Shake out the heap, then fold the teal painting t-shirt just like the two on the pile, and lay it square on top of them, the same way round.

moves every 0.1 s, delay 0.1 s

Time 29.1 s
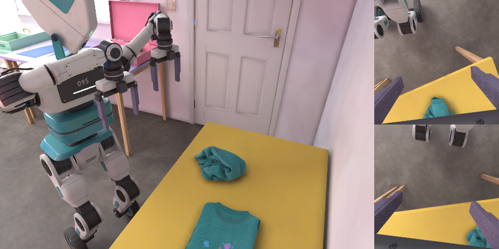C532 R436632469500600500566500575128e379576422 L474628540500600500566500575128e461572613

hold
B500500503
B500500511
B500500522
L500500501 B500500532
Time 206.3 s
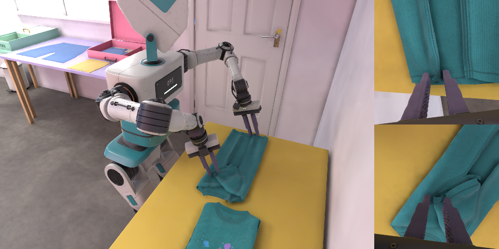C532 R525693463532595502594468508025e478589404 L582695535532594485415535540025e548612617

R490499500499500505503 L492500504502500505503
R490499500499500505500 L491499504503500505500
R490500499500500506500 L491499504503500505500
R492500499500500506500 L492499504502500505500
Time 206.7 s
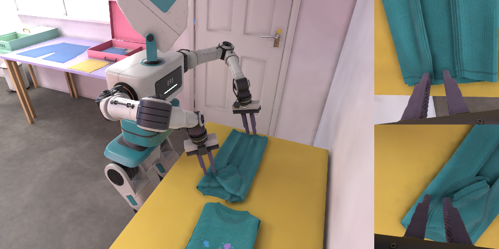C532 R521692463524597502597476508025e478587404 L578694536524596489413527542025e549611616

R494499499499500506504 L492498504502500505500
R496497500499500505500 L493496504502500505500
R498494500500500504500 L495493503502500504505
R499489500500500503500e498491503 L495489502502500503500
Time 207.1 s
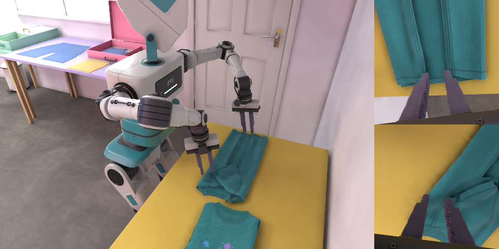C532 R518691463516599501598484508030e478586405 L575693538517598491411519542033e549611616

R498484500500500503504e496488503 L495486502502500503500e501492498
R498481501500500504500 L495482503502500504500
R499478500500500504500 L496479502502500504504
R500476500500500503500 L496478502502500504500
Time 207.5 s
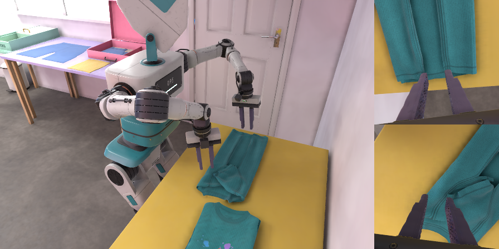C532 R518683463510600501599490508034e476580406 L573685539511599495410512543037e549607616

R499476500500500503500 L497478502502500503500
R499485500 L498486501501500502500
R500496500500500501503
hold
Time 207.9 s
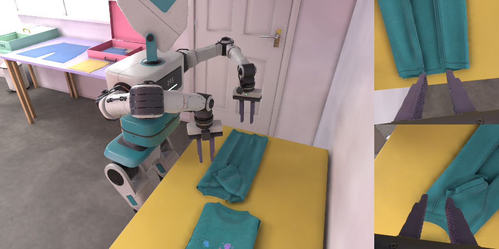C532 R517676463507600501599493508034e474578406 L572678540508600496410509543037e549605615

hold
hold
hold
hold
R506501499499508500500 L499501501501504499500
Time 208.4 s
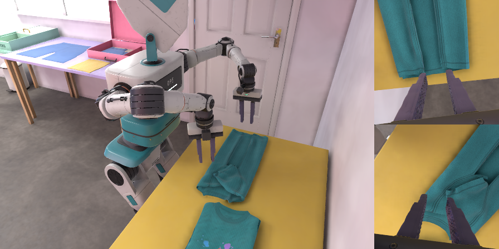C532 R517676463507600501599493508037e474578406 L572679540508600496410509543037e549605615

R511501497499516499500 L498501502501509499500
R513501496500518499500 L498502502500511499500
R513501495500518499500e505497506 L498501502500510498500
R513502496500518500500e506497507 L498501502500510498500
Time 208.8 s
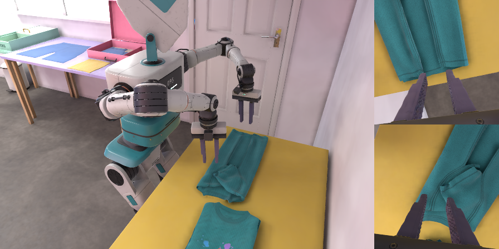C532 R522677462508600499599492486037e476578408 L571679540509599496416510554037e548606616

R513501496500518499500e506498507 L497501501500511499500
R513501496500518499500 L498501501501511499500
R513501496500518499500 L498501502501510498500
R513502496500518499500 L497502502500510498500
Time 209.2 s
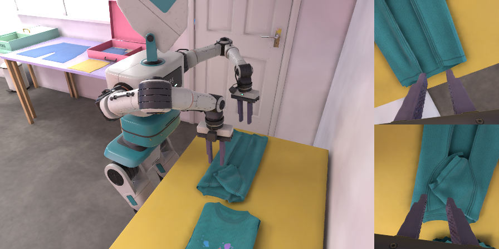C532 R528677460508600496591492459037e479577411 L570680541511599495427511567037e547606618

R513502496499518499500 L497502502500510499500
R513502496499518500500 L498501502501510499500
R513501496500518500500 L498501502501511498503
R513501496500518499500 L498502502500511498500
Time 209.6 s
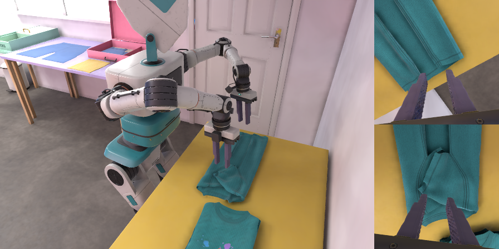C532 R534678458507600494576491435037e482577414 L569680542512599494439513578037e546607619

R512501496500518499500 L497502502500510499500
R512502496500518499500 L497501501500510499500
R513502495499518499500e507498509 L498501501501510499503
R513501496499517499500e507498510 L498502502501510498500
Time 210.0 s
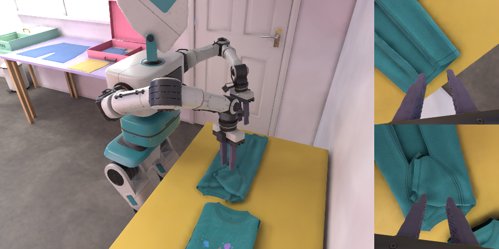C532 R539679456506600492555490417037e485578416 L568681542513599492452514587040e544608621

R513501497500517499503e507501508 L497502502500511498500
R512501496500518499500e507502507 L497501502500511499500
R513501496500518499500e507502508 L497501501501510499500
R513502496500518499500 L498502501501510499500
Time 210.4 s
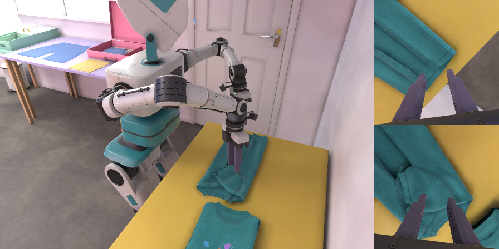C532 R545679455504599490530489405040e488578420 L566681543514599490468514594040e542608623

R512502496500518499500 L498502502500510498500
R512501496499518499500 L498501502500510498500
R512501496499518500500 L497501502501511499500
R513502496500518500500 L497501501501511499500
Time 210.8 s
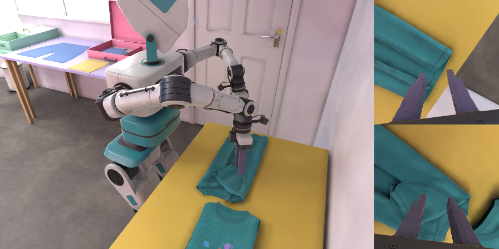C532 R550680453502599489502489401040e492580424 L565682544515598489483514598040e541609625

R513502496500518499500 L498501501500510498500
R512501496500518499500 L498501502500510498500
R513501497500517499500 L497502502500511499500
R513502497499517499500 L497502501500511499500
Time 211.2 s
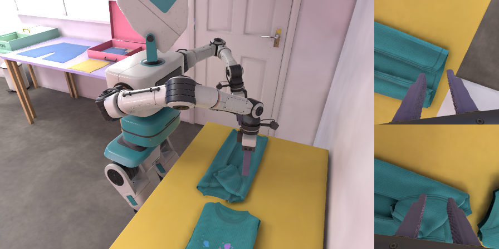C532 R556680452499599489474489404040e495583427 L564683545515598487500513599040e539610627

R512502497499518499500 L497501501501510499500
R513501496500518499500 L497501502501510498500
R513501496500518499500 L497502502500510498500
R512501496500518499500e508513505 L498502502500510499500
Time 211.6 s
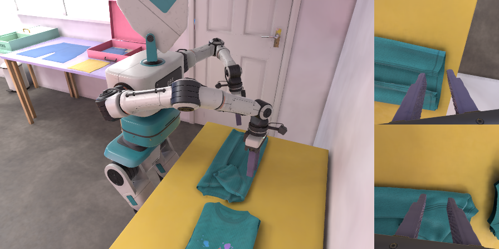C532 R562681450497599489449489415040e498586431 L563683545515598485516512598040e537610628

R513501497500518499503e507517503 L498501502501511499503
R512502496499518499500e507516505 L498501501501511498500
R512502496499518499500e508512510 L497501501500510498500
R513502497500517499500 L497502502500510499500
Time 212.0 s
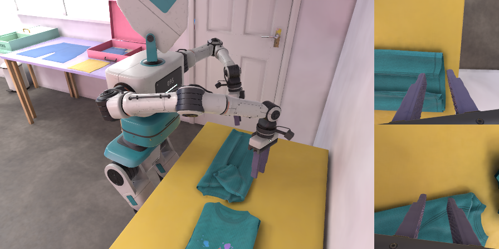C532 R567682449495599489427489432043e502593434 L562684546515597483532511594042e535611630

R512501497500516499500 L497502502500510499500
R507501498500510500500 L499501501500506499500
hold
hold
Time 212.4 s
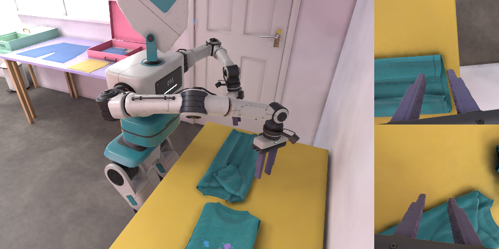C532 R571682448493599491415489448043e504597438 L561685547514597481543511590043e533611632

hold
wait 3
R500500499
hold
hold
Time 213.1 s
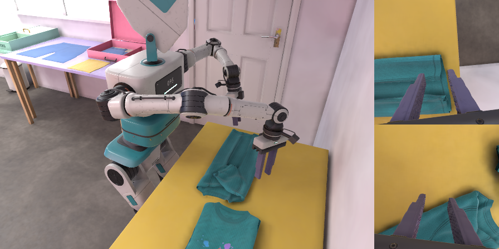C532 R571682447494599490416489447043e504597438 L561685547514597482543511590043e533611632

hold
L500500499
B500500501
R501500501 L500500499 B500500503
R502500503 L500500499 B500500505
R502500504 L501500498500501500500 B500500506
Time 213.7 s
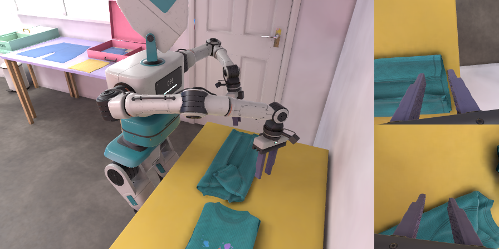C532 R572682448494599490416490447043e505597439 L561685547515597482542511590043e533611632

R501500503500499500500 L501500497 B500500508
R502500503 L501500495500501500500 B500500509
R502500503 L501500494500502500500 B500500511
R502500503 L501500493500502500500 B500500512
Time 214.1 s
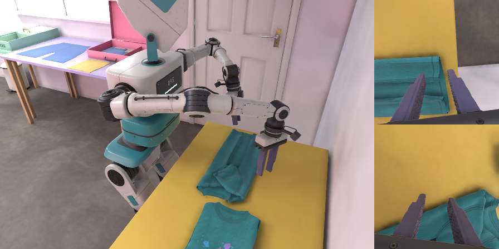C532 R574682452494599490418489444043e507598442 L561685548515597482541511590043e532611632

R501500503500499500500 L502500492500502500500e508496492 B500500513
R501500503 L502500490500502500500e510495491 B500500514
R502500502 L502500490500503500500e510497490 B500500516
R502501502 L503500489500503500500e510498492 B500500517
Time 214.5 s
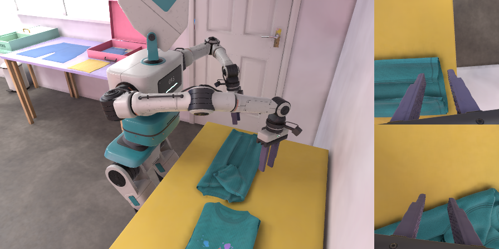C532 R577682459494599490421489440043e511598445 L560685549515597482541510591043e531609633

R501500503500499500500 L503500488500503500500e511498491 B500500518
R500500503 L503499487500503500500e512497489 B500500519
R501500502 L503500486500503500500e512496490 B500500520
R501500502 L503500485500504500500 B500500521
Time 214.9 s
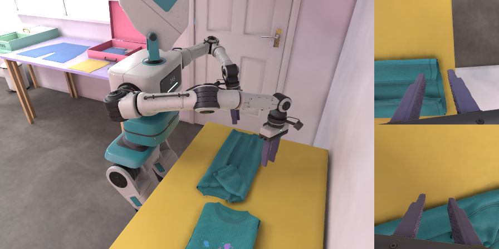C532 R581682467495599490425489435043e515599450 L560685550515597483540510591043e530608633

R501500502 L503500485500504500500 B500500521
R501500502500499500500 L504500484500504500500 B500500522
L504500483500504500500 B500500523
R500500501 L504500483500504500500 B500500523
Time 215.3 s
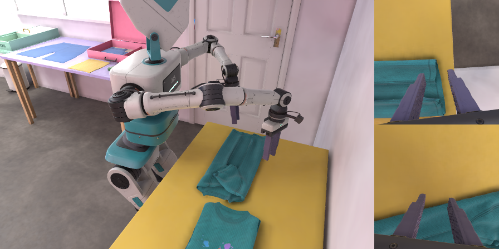C532 R585682477496599489429489430043e520600456 L560685550515597483539510591043e529607633

R500500501 L503500483499505500500 B500500523
R500500501 L504500482499505500500 B500500524
R500500502 L504500482500505500500 B500500524
L504500482500505500500 B500500524
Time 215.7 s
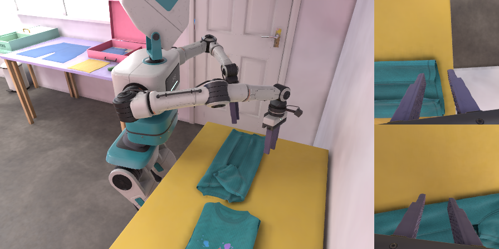C532 R588682488497599489435489425043e524600462 L560685551515597482539511591043e527606633

L504500482500504500500 B500500524
L505499482500504499500 B500500524
L504499481500505499500 B500500524
L504500481500505500500 B500500524
